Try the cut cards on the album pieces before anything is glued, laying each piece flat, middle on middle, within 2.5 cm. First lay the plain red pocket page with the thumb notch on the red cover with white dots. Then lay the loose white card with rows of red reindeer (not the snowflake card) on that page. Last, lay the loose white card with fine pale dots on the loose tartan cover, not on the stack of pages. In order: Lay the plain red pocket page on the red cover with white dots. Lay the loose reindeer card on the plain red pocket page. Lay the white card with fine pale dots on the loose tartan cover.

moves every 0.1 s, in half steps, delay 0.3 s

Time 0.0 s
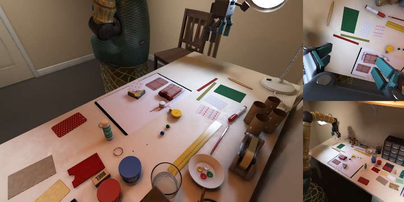C540 R572553424500600501428501431112e477447479

hold
R491492492500498500500
R475480476500496500500
R452486457500490500500
R432504439500482500496
R423520428500478500500
R421526427500478500497
R421526427499476502500
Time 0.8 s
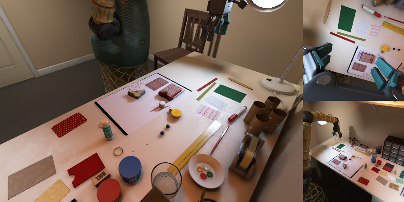C540 R563551415500600501433501425108e469445473

R421526427499476502496
R420526429500474500500
R421526427500474500496
R421526427499474502500
R421526430499474502496
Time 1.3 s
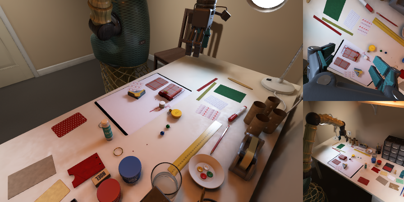C540 R541558396501600501452501412102e453446457

R421526430499474502500
R419526426499472502496
R421526427499472502500
R421526427498472499497e431528445
R420524429498472499500e429532447
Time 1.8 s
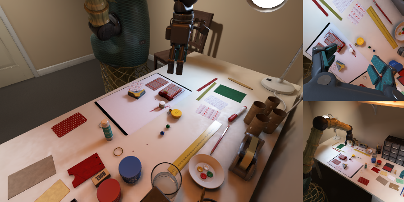C540 R520565376500600501476501403090e437451441

R420524429499472502496e434534450
R421526430499474502500
R421526430499474502497
R420526429499472502500
R421526427499472502497
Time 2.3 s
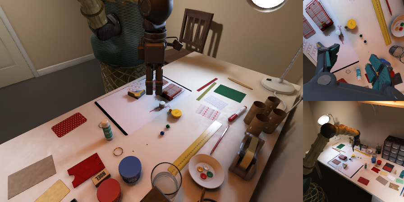C540 R499573357500600501502501400084e418460427

R423526428499472502500
R421526430499472502500
R421526430500474500500e442550465
R421526430500476500500e444552466
R421528430499474502500e451550468
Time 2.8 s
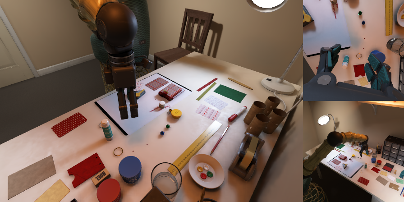C540 R477580338500600501528501404078e403471417

R423530431497474501500
R427538433497476501500
R427548436499478502500
R434558440499478502500
R441566445499478502500
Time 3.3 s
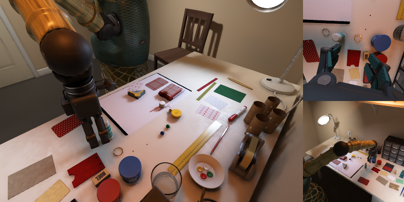C540 R456589319501600500550500414078e390486408

R453566458499484502500e482556472
R471560474e490542479
R488540490e498522489
R499514497e502506497
R505498503498500499500
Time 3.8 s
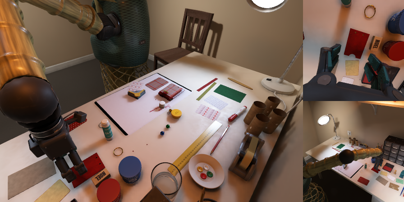C540 R442606306500600501563501422078e385500400

hold
hold
R502498504
hold
R501500503
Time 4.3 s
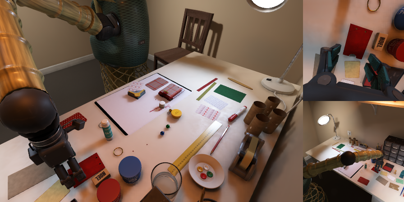C540 R442608305500600500563500422078e385500400

hold
R498502499
hold
hold
R503518502
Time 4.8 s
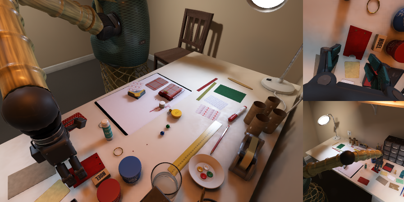C540 R442608305500600500563500422078e385501400

R504540501
R503548499
R498540499
R498528499
R502518501
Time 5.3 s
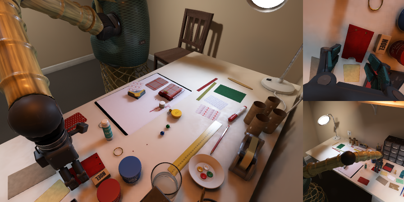C540 R442615305500600500563500422078e387504398

hold
R501510503
hold
hold
R501502503499500502490
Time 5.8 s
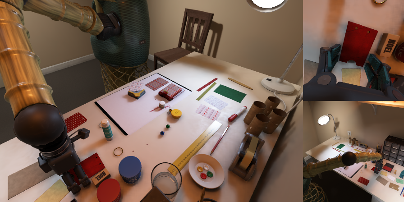C540 R442618305501600500563500422079e387505397

R501498503499500502490
R501498503499500502490
R501500503
R501494503
R501486503500500500495
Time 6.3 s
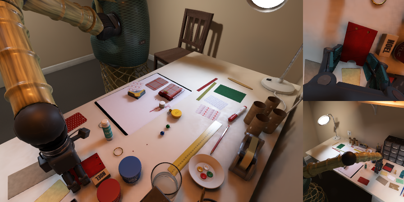C540 R442617305500600500563500422070e387505397

R502472501
R502464501
R502474501
hold
R499498502
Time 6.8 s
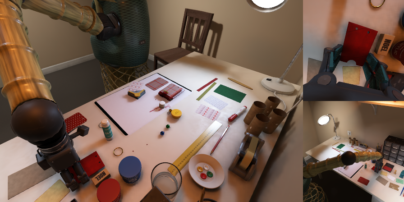C540 R442613305500600500563500422070e387503398

hold
R499494504
R491480518500498500500
R476462537500496500500
R459454559500494500500e461444549
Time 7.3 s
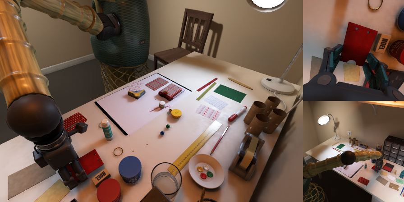C540 R442611305500600500563500422070e386502399

R451456575500494500500e477418564
R443466587502492501500e469422570
R438476596501492503500
R437492597502492501500e468440568
R436506595502492501500e505428565
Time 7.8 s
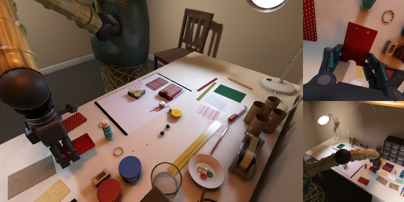C540 R431602321501600499567499426070e377486413

R438522588503492502500e532426557
R440532585503492502500e544436546
R451540571502492501500e549452527
R462546554500494500500e549470508
R479546532502494501500e548486493
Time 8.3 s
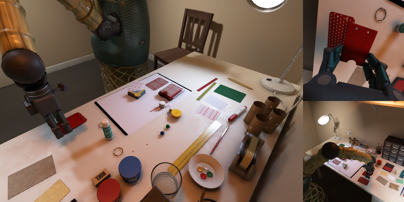C540 R415605346500600500573499431069e377469429

R490540515e543498482
R498528503e535502482
R500516500500498500500e526502489
R502506501e513500494
R502502501e504500498
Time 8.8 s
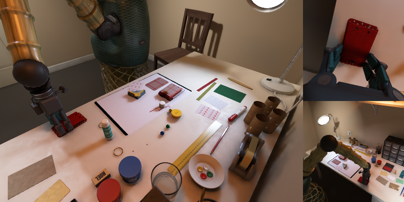C540 R409616354500600500575500434070e389465428

hold
R500500500
R500500500499500502514
hold
R502498501
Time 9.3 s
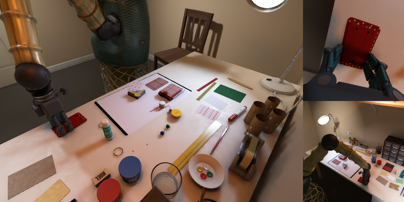C540 R409617354500600500576500435070e391466427

hold
hold
hold
hold
hold
R498498499
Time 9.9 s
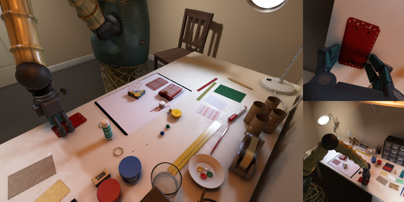C540 R409617354500600500576500435084e391465427

hold
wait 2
R512474503
R530452505
R556438510
R578438515500500500503
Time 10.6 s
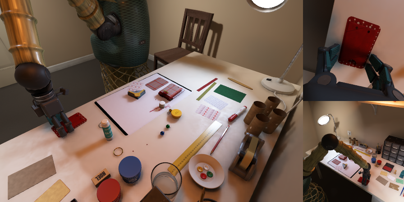C540 R410616353500600500576500435084e392464428

R590440516
R591444514501500498506
R594448513
R596450514
R599460517500498500500
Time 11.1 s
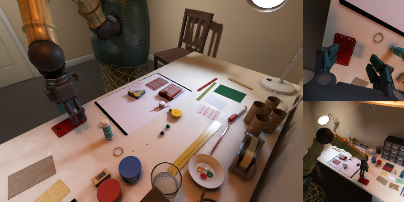C540 R429600356500600500576500435090e402456436

R602474516500498500505
R604490515
R607502515501500498503
R606510516e568504491
R606512516499498497500e571506494
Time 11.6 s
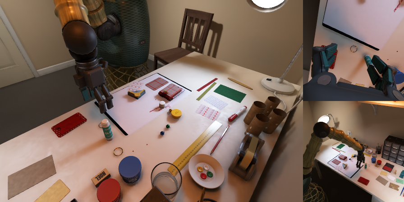C540 R456591360499600500576501435095e417451440

R606510516
R606510516499498497505
R606512516
R607512515
R606512516
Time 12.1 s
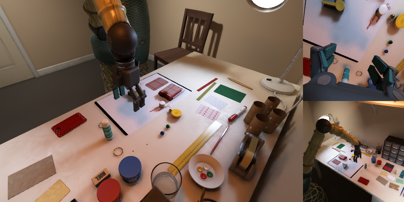C540 R484594364500600500577500436102e436453438

R604512515500500500504
R606512516e575520501
R606510516499498497500e572522504
R606510516
R603512517
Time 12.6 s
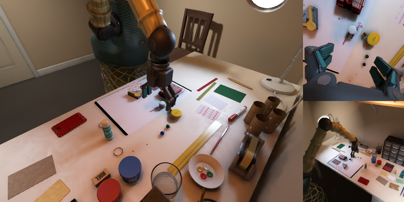C540 R512597368499600500577501436106e457458437

R605514518
R603516517
R604520515
R602526516
R597534515500498500500e573546502
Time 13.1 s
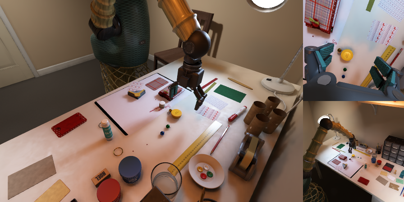C540 R541600373500600500577500437106e475466438

R588542514e568548501
R564546511e551544495
R537546505499500497500e532536492
R516528501
hold
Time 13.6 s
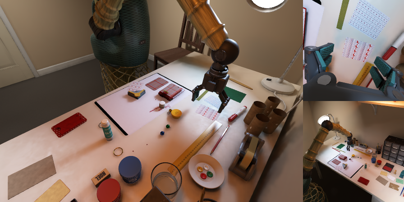C540 R565610376499600500578501437106e494479438

hold
R497498501
hold
hold
hold
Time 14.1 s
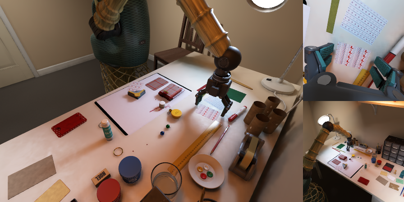C540 R567614376500600500578500437106e495481437

R498498499
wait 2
R500500500
hold
R497506498
R492518495500498500500
R491526492
R494526494
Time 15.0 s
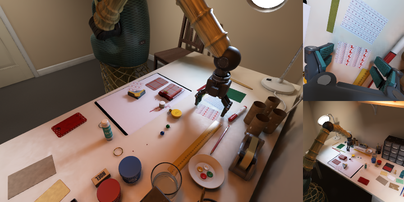C540 R566614376500600500578500437106e495481437

R497520498
R499516502
R500512500
hold
hold
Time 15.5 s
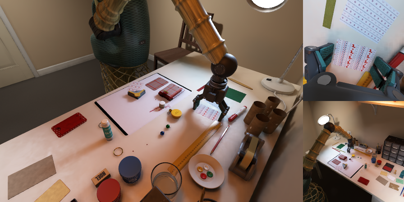C540 R565620375500600500578500438107e496484434

R500504500498500499492
R500502500498500499490
R500500500
R502502501498500499492
R503502499
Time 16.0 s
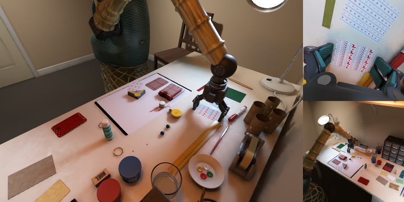C540 R565620375500600500578500438103e495484434

R500502500497500501490
hold
R500506500498500499493
R502504501
R503504499498500499491
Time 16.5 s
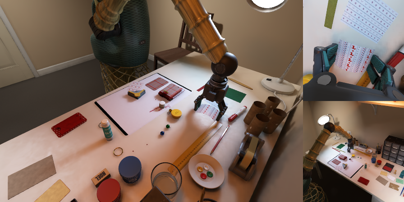C540 R565618375500600500578500438090e495483434

hold
R501504498497502501492
R501504498
R500504500498500499500
R500502500
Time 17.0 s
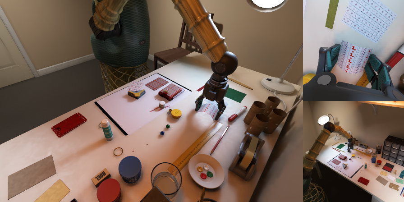C540 R565617375500600500578500438076e495483435

R500500500
R502494501
R502486501
R500474500
R500466500
